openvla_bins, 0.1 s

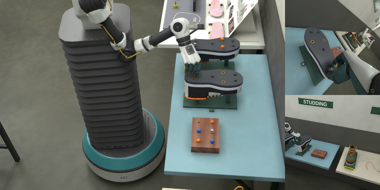R 240 -112 1734, 8 70 71, 42 62 -66, 13, tips 15 27 125, 15 65 126, 6 46 64, -10 41 57, -22 41 51. Base. Camera 1338, -8 -71 -70

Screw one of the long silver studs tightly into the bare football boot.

128 128 128 125 101 102 41 128 128 128 128 128 128 128 127 130 128 128 128 128 128 128 128 128 128
